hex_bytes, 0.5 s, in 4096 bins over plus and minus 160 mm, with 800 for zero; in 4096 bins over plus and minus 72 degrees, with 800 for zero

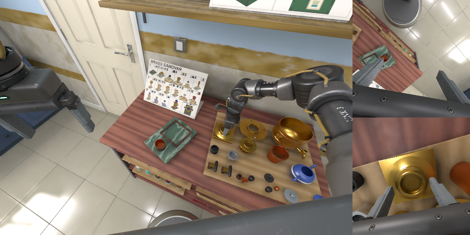R 292 670 481, 0 100 0, 38 0 93, 73. L -242 235 167, 0 100 0, -99 0 -13, 110. Camera 1537, 0 77 64, 100 0 0

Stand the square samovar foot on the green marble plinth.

80280585A80080080096D800800800800800800000
